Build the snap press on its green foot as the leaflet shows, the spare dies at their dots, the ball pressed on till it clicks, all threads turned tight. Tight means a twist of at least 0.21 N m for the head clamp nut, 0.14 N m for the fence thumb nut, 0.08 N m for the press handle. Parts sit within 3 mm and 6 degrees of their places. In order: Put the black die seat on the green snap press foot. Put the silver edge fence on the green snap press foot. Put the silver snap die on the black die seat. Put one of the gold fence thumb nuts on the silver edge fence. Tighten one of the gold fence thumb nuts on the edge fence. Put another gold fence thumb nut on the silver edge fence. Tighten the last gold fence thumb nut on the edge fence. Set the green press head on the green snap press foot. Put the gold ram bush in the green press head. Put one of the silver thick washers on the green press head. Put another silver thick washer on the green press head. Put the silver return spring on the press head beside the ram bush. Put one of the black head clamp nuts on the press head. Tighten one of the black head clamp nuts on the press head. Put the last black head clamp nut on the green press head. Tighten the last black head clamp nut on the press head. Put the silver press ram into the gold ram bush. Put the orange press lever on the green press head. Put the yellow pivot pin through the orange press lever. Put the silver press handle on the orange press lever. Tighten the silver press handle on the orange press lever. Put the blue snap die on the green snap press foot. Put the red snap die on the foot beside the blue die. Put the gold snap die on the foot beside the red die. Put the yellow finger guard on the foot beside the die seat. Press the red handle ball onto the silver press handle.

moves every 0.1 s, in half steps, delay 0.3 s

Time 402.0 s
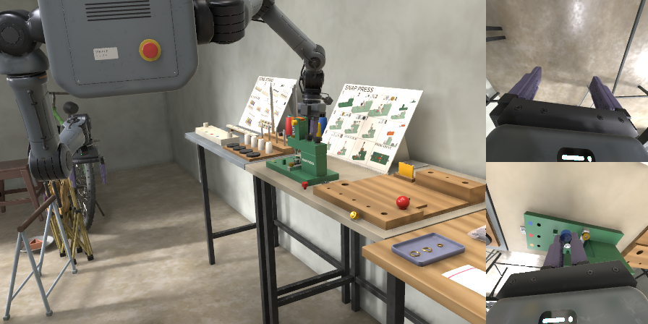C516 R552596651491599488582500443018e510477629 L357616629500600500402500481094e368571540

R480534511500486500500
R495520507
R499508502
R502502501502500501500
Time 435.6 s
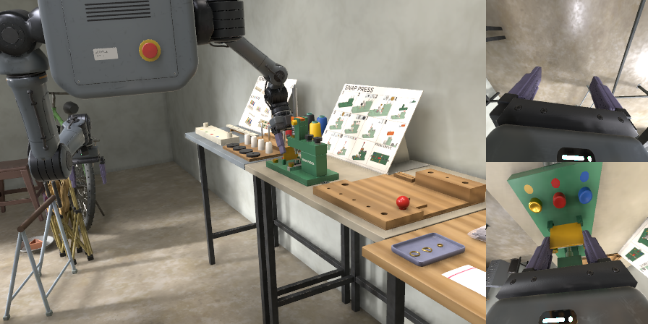C516 R540602643518591462591500542059e482489631 L357616629500600500402500481094e368571540

R499510502
R500508500
R500504500502500501500
hold
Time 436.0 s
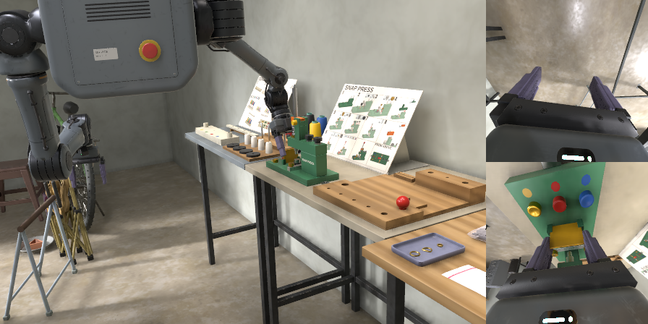C516 R539604643518591462591500543059e482492631 L357616629500600500402500481094e368571540

hold
R500500500500500500500
hold
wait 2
R500500500500500500511
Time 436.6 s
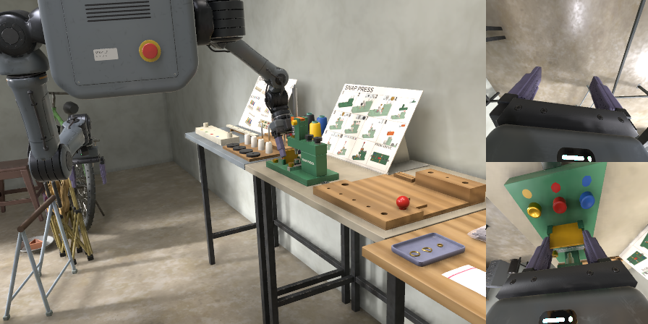C516 R540605643518591462590500543059e482492631 L357616629500600500402500481094e368571540

hold
hold
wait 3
R499496502
R497482507
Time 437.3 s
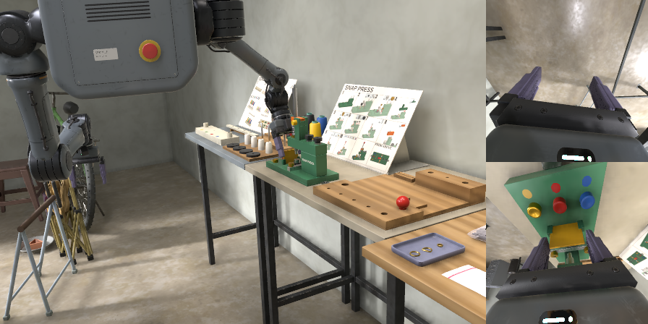C516 R539605643518591462590500543070e482492631 L357616629500600500402500481094e368571540

R496468514
R499460517501502503500
R508454521504506506479
R531442525509512510500
R553432524513516515500
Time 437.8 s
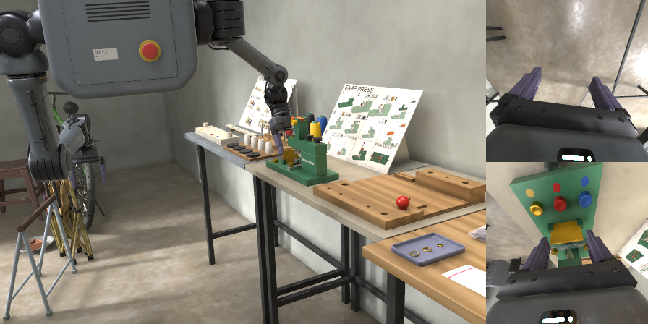C516 R539600645517591462591501543070e482488631 L357616629500600500402500481094e368571540

R578436506514518517500
R594448480512520518500
R592464447508520517500
R580478419504518515500
